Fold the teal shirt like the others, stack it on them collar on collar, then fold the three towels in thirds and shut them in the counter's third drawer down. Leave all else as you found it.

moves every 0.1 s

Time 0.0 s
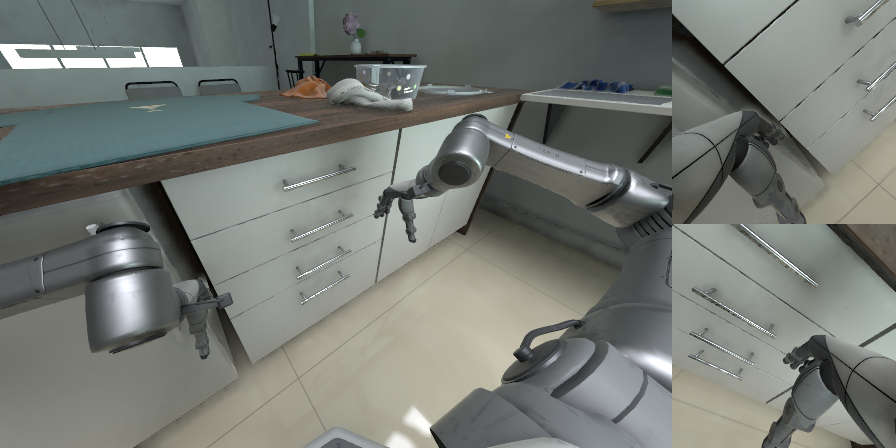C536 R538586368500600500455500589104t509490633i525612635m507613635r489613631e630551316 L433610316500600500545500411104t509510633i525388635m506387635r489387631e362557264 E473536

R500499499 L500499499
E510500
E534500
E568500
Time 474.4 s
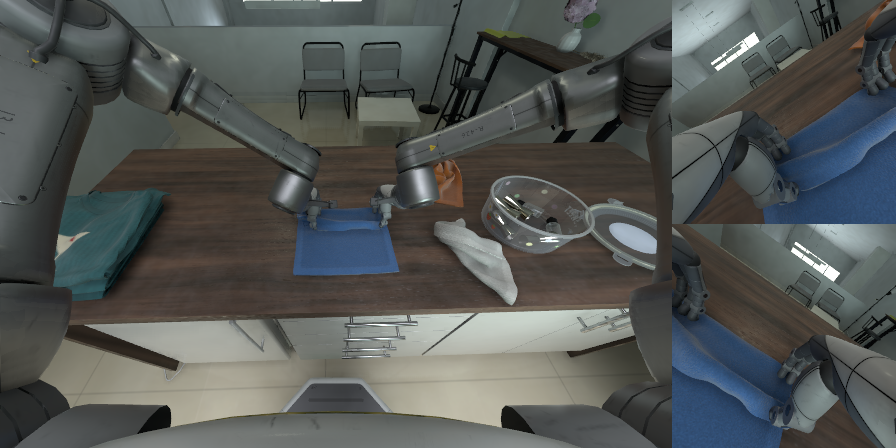C549 R534628371492600501494498600042t514521634i525579635m507578634r489580632e599518323 L485628369508600502500502400041t514479634i525421636m506422635r489420631e425513330 E500549

R500503499t499495500i500508500m499511501r500506500 L499502499t499504500i500492500m500490501r500494500
R500503498t498490500i500513500m499515501r500509500 L499502498t499509500i500487500m500486501r500491500
R500502497t498485500i500516500m500518500r500511500 L500502497t498514500i500484500m500482501r500490500
R500502496t497483500i500514500m500517500 L500502496t498514500i499485499m500482501r500492500
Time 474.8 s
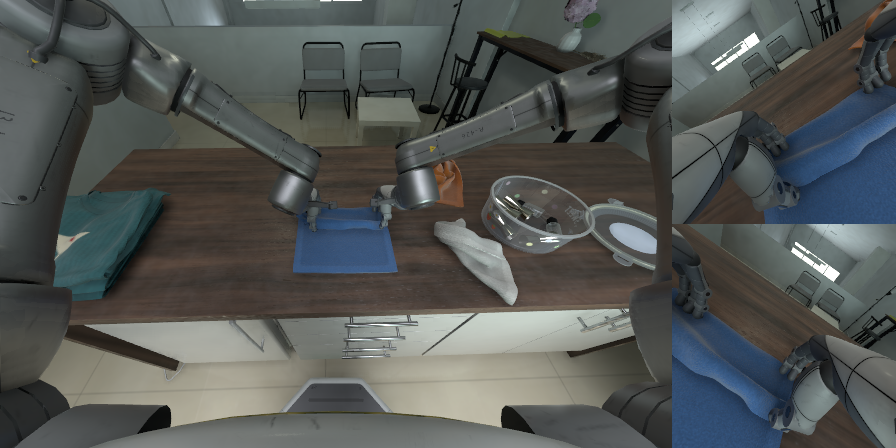C549 R534628370492600501494498600057t513516634i525590635m506589635r489590632e599519323 L485628368508600503500503400059t513486634i525410636m506412635r489411631e425513330 E500549

R500502496t498486500i500510500m501514500 L500502496t498511499i499489498m500485500
R500501496t498489500 L499501496t499507499i500493499
R501501496i500501500m501506501 L499501496t500501500i500498500m500495500r500501500
R500501496t500508500i500498500m500499501r500499500 L499501496t501488500i500508501m500505500r500504500
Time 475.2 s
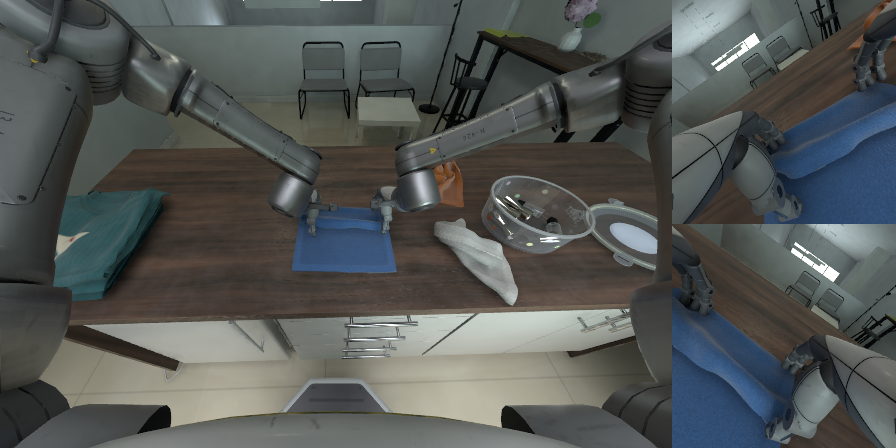C549 R534628369492600502494498600079t511504634i525600635m507600635r489593632e600519323 L485628367508600503500503400079t511495633i524400634m506401635r489406631e425513330 E500549

R500501495t502526498i499488500m500491500 L499501496t502475499i500516501m500510500
Rt504541493i499479499m499485499 L499501495t503464494i499523499m500514499
R500501497t504541490i499476499m499484499 Lt502471494i499519498m500513499r500503500
Rt502525493i499481498m500485499r500496500 Lt500487497m500511499r500506500
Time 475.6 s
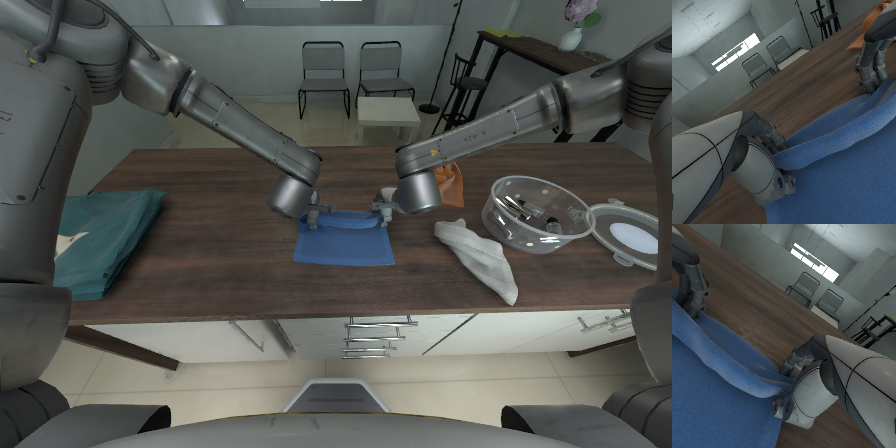C549 R534628368492600502494497600028t517541629i524582635m506588634r489593632e600519323 L485628366508600503500503400029t517462630i524421634m507414634r489411631e424513330 E500549

Rt499506499i500489498m500489499r500493500 Lt498502502i500505500m500509501r500509500
Rt497493504i500496499m500493500r500490500 Lt497507503i501502501r500510500
Rt497490505i501499500m500496501r500489500 Lt498508503i501500501r500510500
Rt497491504i501501501r500489500 Lt498505502i501500501m500504501r500509500
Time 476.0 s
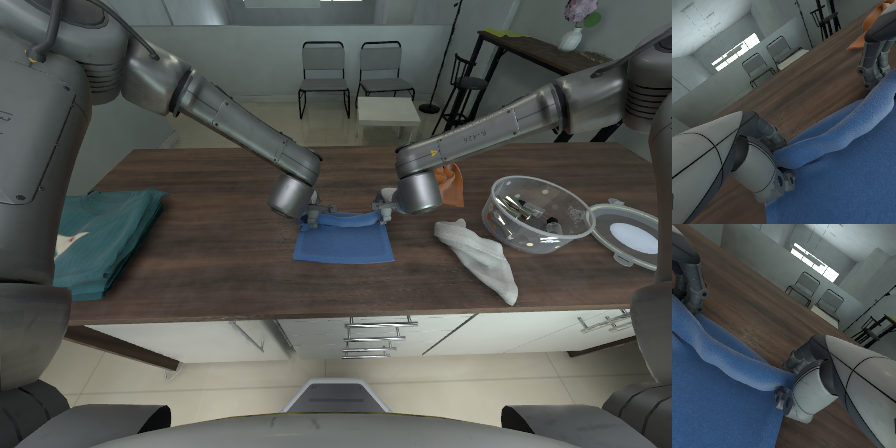C549 R534628368492600502494498600017t518542630i524574634m506577634r489582632e600519322 L485628366508600503500503400026t516465632i524425635m507421635r489422631e424513330 E500549

Rt498493503i501502501r500491500 Lt499504501
Rt498495502m500499501 Lr500504500
Rt499496501r500497500 Lm500502500r500503500
Rr500498500 Lt499502501
Rt499497501
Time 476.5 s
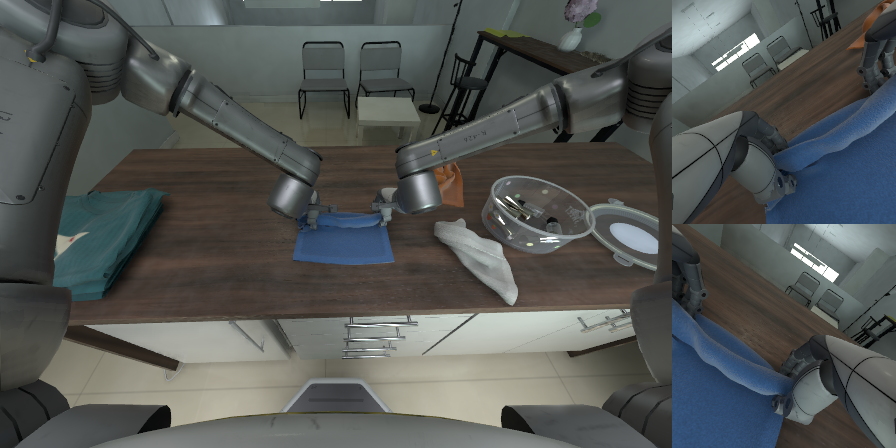C549 R534628368492600502494498600025t516534633i525575635m506576635r489572632e600519323 L485628366508600503500503400029t515470634i525425635m506424635r489428632e424513330 E500549

R499499498 L500500498i500499500
R499495498 L500497498r500502500
R500493498r500499500 L499494498
R500491498 L499492498
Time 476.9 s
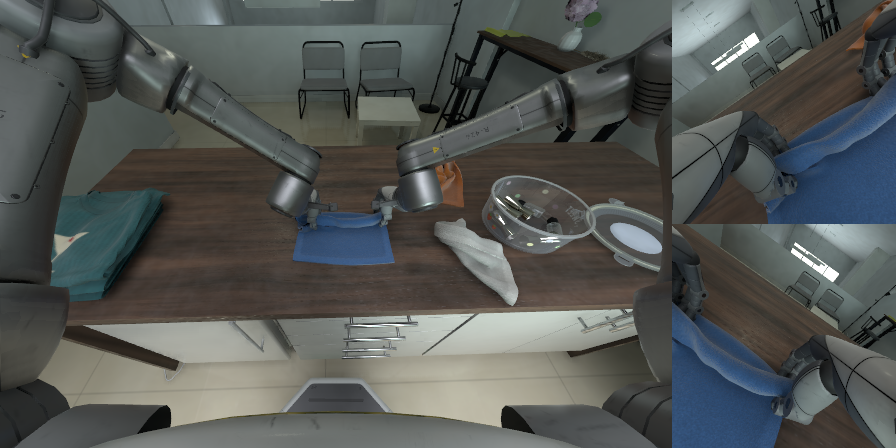C549 R534626367492600502494498600027t516532634i525576635m506576635r489571632e601518322 L484626365508600502500502400030t515471634i525425635m506425635r489429632e424512329 E500549

R499491498 L499491498
R499491499 L500490499i500501500
R500488498t499492500i500501501m500501501r500506500 L498488498
R500482496t498489500i500505501m500505501r500510500e500486494 L494483497
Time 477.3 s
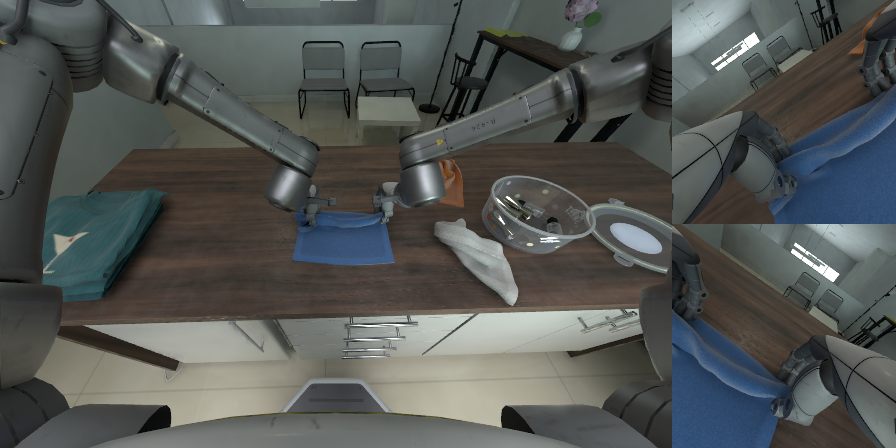C549 R534623367492600502494498600029t515531634i525576635m506576635r489572632e601515320 L484623365508600502500502400030t515471634i525425635m506425635r489430632e423509328 E500549

R500479494t498487500i500508500m500508500r500512500e500484493 L492480495r500501500e492483490
R499478494t498488500i500510500m500510500r500512500 L492479494e492483490
R500481491t498489500i500511500m500510500r500511500 L492481491t499505500i500497500m500497500r500492500e491484490
R500485486501500500500t499491500i500509500m500509500r500509500 L492485487501500500500t499509500i500494500m500494500r500489500
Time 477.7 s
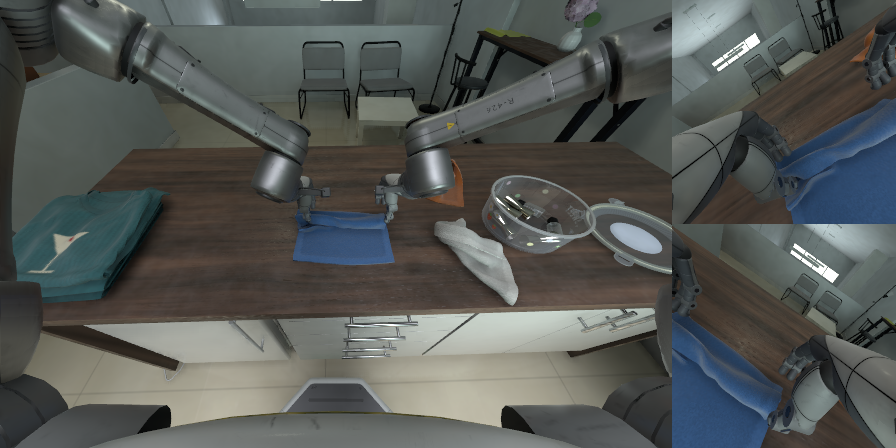C549 R534613364492600502494498600059t512513634i525589636m507589636r489589632e602508317 L481614362508600503500503400034t515473634i525424635m506424635r489426632e419501323 E500549

R500488482502500500500 L491487482502500500500t498511500i500491500m500491500r500488500
R500488481503500500500 L492488480503500500500t498511499i500489500m500490500r500488500
R500491485 L494491485t498511499i500489500m500489500r500488500
R500495492 L497496493501500500500t499509500i500491500m500491500r500490500
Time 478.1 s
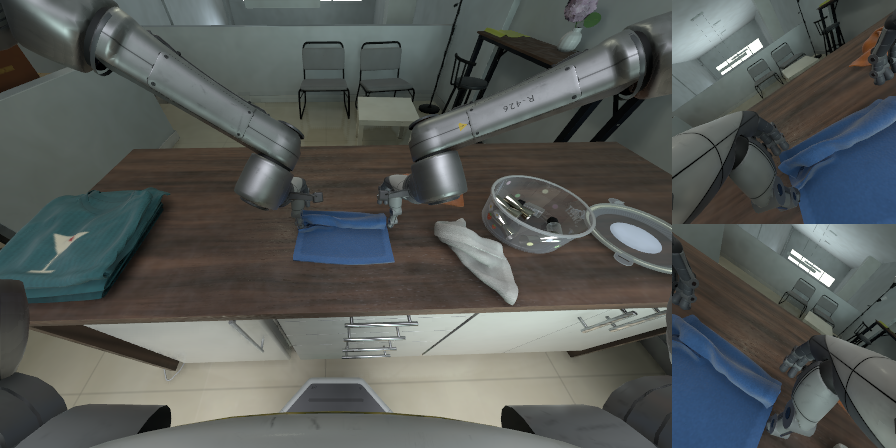C549 R534609358492600505494494600067t512510634i525592635m507593636r489593632e605505314 L478609356508599506500506400060t512487633i525411635m507411635r489410632e415497320 E500549

R500499499500500500500 Li500495500
hold
hold
hold
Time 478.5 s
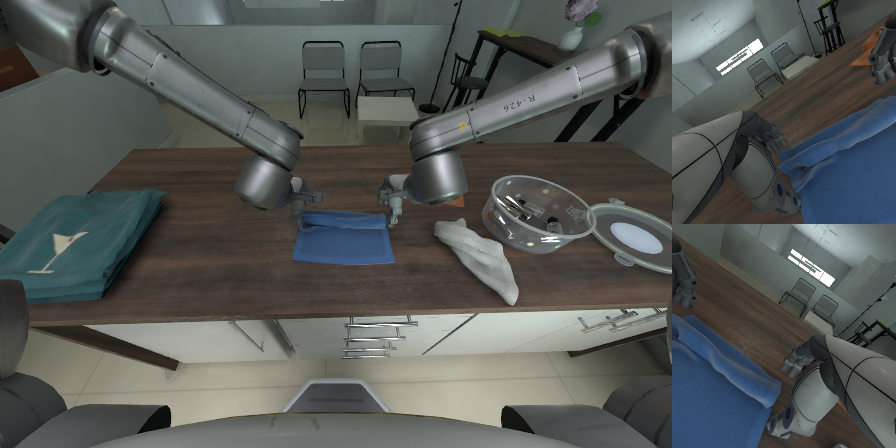C549 R534609358492600505494494600067t512510634i525593635m507593636r489593632e605505313 L478610356508599506500506400068t512491634i525407635m507407635r489407632e415497320 E500549

R500503490501500499500t500502500i500498500m500498500r500498500 L499504491500501501500t500497500i500503500m500502500r500502500
R500508483501501499500t501505500i500495500m500494500r500495500 L499509486501501501500t501494500i500506500m500506500r500505500
R499512480501502499500t501508500i500491500m500491500r500492500 L499511483501501501500t502491500i500509500m500509500r500508500
R499512480501502498500t502510500i500490500m500489500r500490500 L499511484501502502500t502489500i500510500m500510500r500510500
